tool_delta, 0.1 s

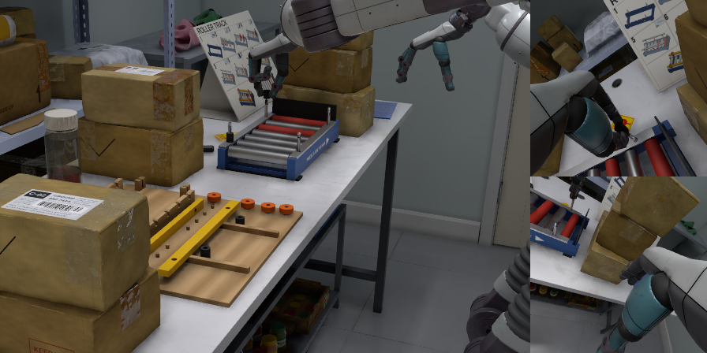R 447 450 2032, 0 100 0, -80 0 60, 119, tips 21 -14 152, 30 130 154, 6 130 155. L 17 485 2005, -4 100 1, 94 4 -34, 4, tips 22 -40 153, 24 -74 155, 9 -54 83. Base. Camera 617, 1 34 94, 100 -3 0

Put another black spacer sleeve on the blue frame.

R500500500t500500500i500500500m500500500 L500500506500500500496t500496499i500504499m500500499 B500500500
